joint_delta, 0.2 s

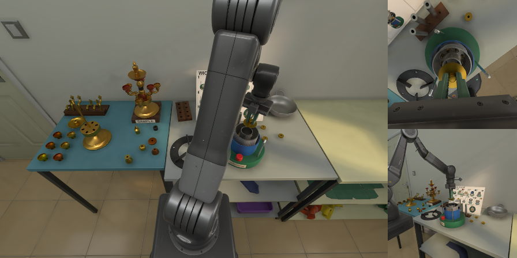R joints 25 36 90 0 54 11, 465 -256 1014, 0 1 -100, -59 -81 -1, 15. Torso joints 535. Base. Head 0 48. Camera -90 -2 1575, 67 0 -74, 0 -100 0

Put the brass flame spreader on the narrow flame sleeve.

R500505502499493501494 B500500500
